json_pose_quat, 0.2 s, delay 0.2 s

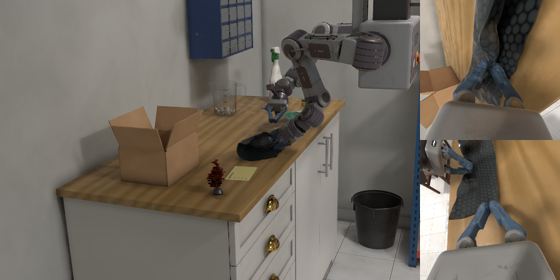R 428 -45 68, -1 84 -54, 100 1 0, 0. L 369 119 23, 78 -6 -62, -62 5 -78, 4. Base. Camera -221 1909 592, 41 -87 -28, -91 -42 -5
{"right": {"position": [0.428, -0.045, 0.068], "rotation": [0.340, -0.618, -0.623, -0.337], "gripper": 0.000}, "left": {"position": [0.369, 0.119, 0.023], "rotation": [0.297, -0.611, 0.662, -0.316], "gripper": 0.004}, "base": [0.000, 0.000, 0.000]}

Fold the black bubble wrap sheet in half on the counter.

{"right": {"position": [0.425, -0.043, 0.079], "rotation": [0.354, -0.590, -0.650, -0.321], "gripper": 0.027}, "left": {"position": [0.366, 0.120, 0.028], "rotation": [0.194, -0.569, 0.757, -0.256], "gripper": 0.000}}
